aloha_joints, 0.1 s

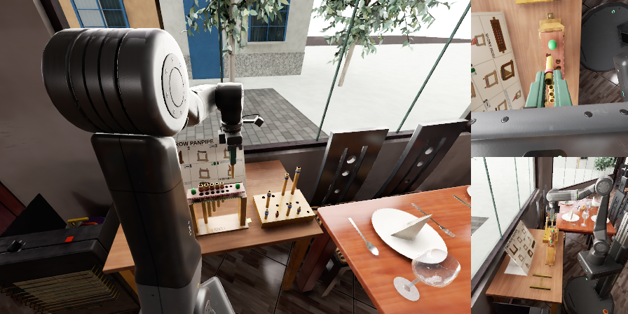R joints 36 19 83 0 78 -105, 374 -309 369, 0 -1 -100, -94 35 0, 11. Torso joints 428. Base. Camera -94 -45 766, 70 -41 -59, -51 -86 0
[0.625, 0.327, 1.442, -0.008, 1.368, -1.834, 0.10, 0.428, 0.000, 0.000, 0.000]

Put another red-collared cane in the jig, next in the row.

[0.572, 0.320, 1.472, -0.002, 1.348, -1.782, 0.06, 0.428, 0.000, 0.000, 0.000]
